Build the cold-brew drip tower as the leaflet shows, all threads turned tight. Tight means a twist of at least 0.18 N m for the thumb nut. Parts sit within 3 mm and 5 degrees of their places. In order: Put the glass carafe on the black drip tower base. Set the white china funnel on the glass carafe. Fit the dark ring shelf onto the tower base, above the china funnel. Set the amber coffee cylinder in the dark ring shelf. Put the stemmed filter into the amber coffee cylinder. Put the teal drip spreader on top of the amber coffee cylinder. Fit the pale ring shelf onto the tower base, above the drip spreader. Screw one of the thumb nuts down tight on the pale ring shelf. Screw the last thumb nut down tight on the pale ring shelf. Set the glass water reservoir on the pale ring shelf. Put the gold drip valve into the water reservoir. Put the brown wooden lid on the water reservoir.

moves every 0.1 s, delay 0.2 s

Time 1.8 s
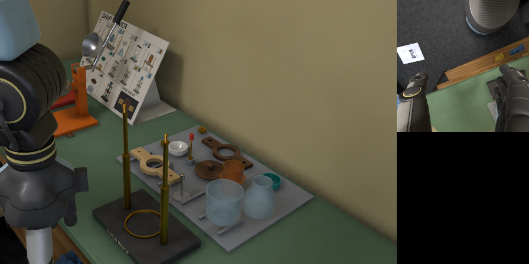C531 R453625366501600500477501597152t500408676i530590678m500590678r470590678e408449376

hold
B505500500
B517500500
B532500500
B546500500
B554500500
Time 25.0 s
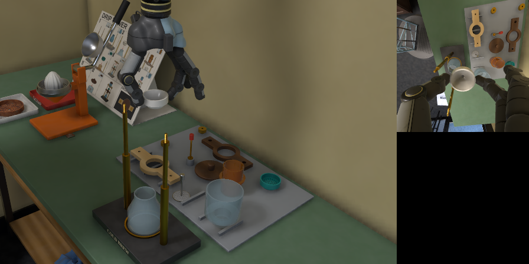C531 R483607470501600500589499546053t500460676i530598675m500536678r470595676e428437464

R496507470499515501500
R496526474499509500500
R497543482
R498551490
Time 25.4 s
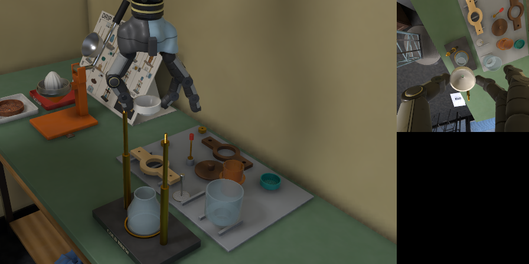C531 R480606456500600500597500524053t500460676i530598675m500536678r470595676e426433458

R499554497
R499555500
R500554500
R500550500
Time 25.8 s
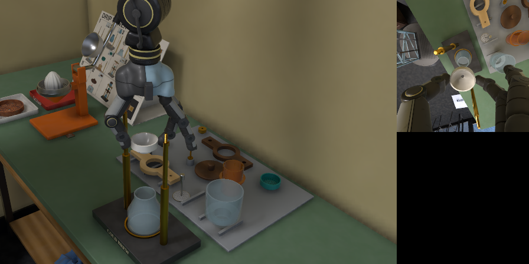C531 R479627452500600500597500523053t500460676i530598675m500536678r470595676e443445455

R500542500
R500531501
R499520500
R499512500
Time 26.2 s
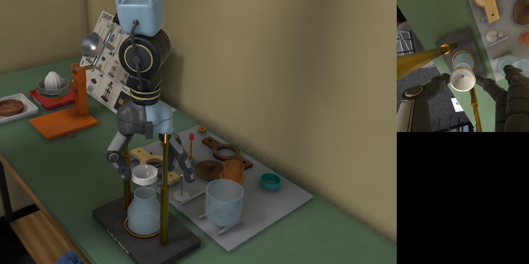C531 R480647452500600499597500523053t500460676i530598675m500536678r470595676e458462453

R500506500
R501503500
R500501500
hold
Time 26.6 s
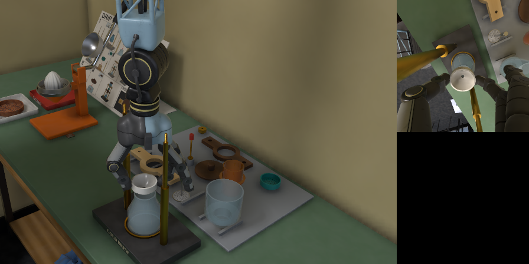C531 R480652452500600500597500523053t500460676i530598675m500536678r470595676e462468452

hold
hold
R500501500
R501503500500500501500
R501505500
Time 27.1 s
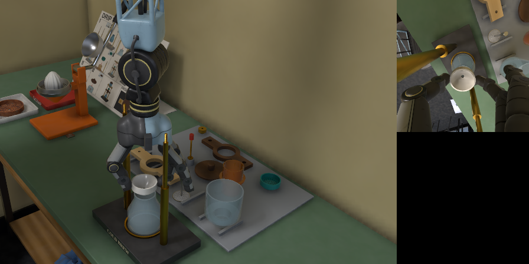C531 R480652452500600500597500523053t500460676i530598675m500536678r470595676e462468451

R500506500
R500506499
R500506499
R500506500
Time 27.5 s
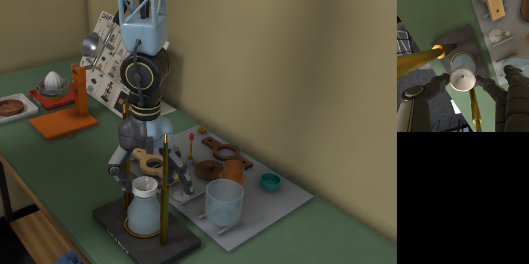C531 R480654452499600500597501523053t500460676i530598675m500536678r470595676e463470452

R500506501
R500504500
R500502500
R500500500
